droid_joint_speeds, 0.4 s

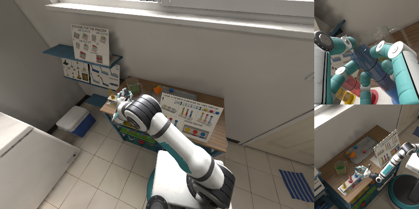R joints -63 54 91 -119 69 -29, 569 547 198, 99 14 -4, -5 0 -100, 53, tips 0 -39 147, 21 -7 146, 21 25 148, -21 25 148, -20 -6 146. Torso joints 740. Base. Camera 15 203 818, 61 10 -79, 16 -99 0

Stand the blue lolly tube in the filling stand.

[0.01, 0.05, -0.02, -0.01, 0.01, 0.05, 0.76, 0.000, 0.000, 0.000, 0.000, 0.000, 0.000, 0.000, 0.000, 0.000, 0.000, 0.000, 0.000, 0.000, 0.000, 0.000, 0.000, 0.000, 0.000, 0.000]
